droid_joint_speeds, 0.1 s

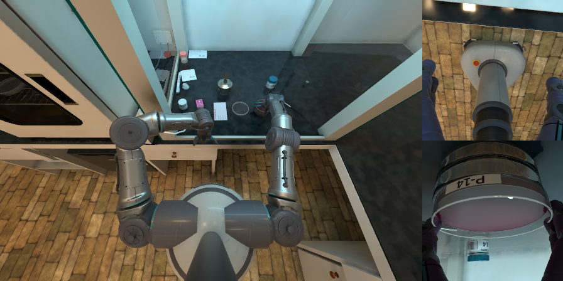R joints 102 12 4 30 -8 -37 -87, 566 -287 41, 56 -11 -82, 18 98 0, 83, tips 0 -48 96, 8 47 97, -8 47 97. L joints 122 13 59 97 121 67 -21, 325 28 74, 0 0 -100, 0 -100 0, 83, tips 0 50 96, 8 -49 97, -8 -49 97. Torso joints 173. Camera 44 0 643, 46 0 -89, 0 -100 0

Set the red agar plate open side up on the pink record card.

[0.00, 0.00, 0.00, 0.00, 0.00, 0.00, 0.00, 0.19, 0.000, -0.029, -0.003, 0.000, 0.069, -0.003, 0.000, 0.044, -0.001, 0.00, 0.00, 0.00, 0.00, 0.00, 0.00, 0.00, 0.00, 0.000, 0.000, 0.000, 0.000, 0.000, 0.000, 0.000, 0.000, 0.000, 0.000]
